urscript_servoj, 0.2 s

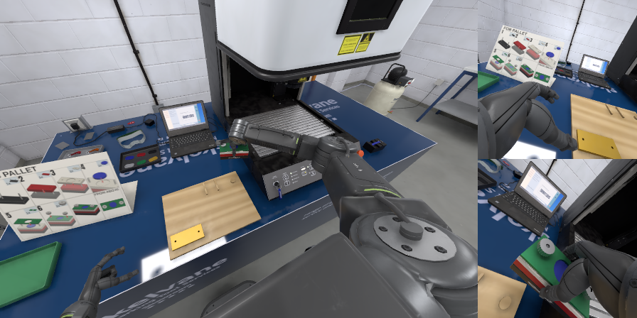R joints 61 44 -71 88 37 -69 64, 622 -250 205, 0 0 -100, 96 -27 0, 51, tips 16 8 105, 17 72 105, 3 72 105, -11 71 102, -24 75 92. L joints -42 48 0 129 13 -16 90, 361 221 163, 34 -74 -58, -91 -42 0, 74, tips 12 4 104, 20 -83 105, 5 -83 105, -8 -34 55, -18 -32 50. Torso joints 913. Base. Head -26 47. Camera 128 -36 722, 61 -30 -73, -44 -90 0
servoj([1.0637, 0.7710, -1.2310, 1.5407, 0.6460, -1.2032, 1.1113]) # right
rq_move(92) # right
set_thumb([0.016, 0.008, 0.105]) # right
set_index([0.017, 0.072, 0.105]) # right
set_middle([0.003, 0.072, 0.105]) # right
set_ring([-0.011, 0.071, 0.102]) # right
set_little([-0.024, 0.075, 0.092]) # right
servoj([-0.7407, 0.8335, -0.0036, 2.2533, 0.2255, -0.2812, 1.5695]) # left
rq_move(20) # left
set_thumb([0.012, 0.004, 0.104]) # left
set_index([0.020, -0.083, 0.105]) # left
set_middle([0.005, -0.083, 0.105]) # left
set_ring([-0.008, -0.034, 0.055]) # left
set_little([-0.018, -0.032, 0.050]) # left
set_torso([0.913])
set_base([0.000, 0.000, 0.0000])
set_head([-0.4535, 0.8210])

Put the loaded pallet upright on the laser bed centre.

servoj([1.0704, 0.7763, -1.2275, 1.5560, 0.6495, -1.2175, 1.1123]) # right
rq_move(139) # right
set_thumb([0.017, 0.053, 0.089]) # right
set_index([0.017, 0.046, 0.100]) # right
set_middle([0.003, 0.057, 0.102]) # right
set_ring([-0.011, 0.066, 0.102]) # right
set_little([-0.023, 0.074, 0.092]) # right
servoj([-0.7495, 0.8331, 0.0016, 2.2536, 0.2248, -0.2742, 1.5691]) # left
set_little([-0.017, -0.032, 0.050]) # left
set_base([-0.001, -0.008, 0.0031])
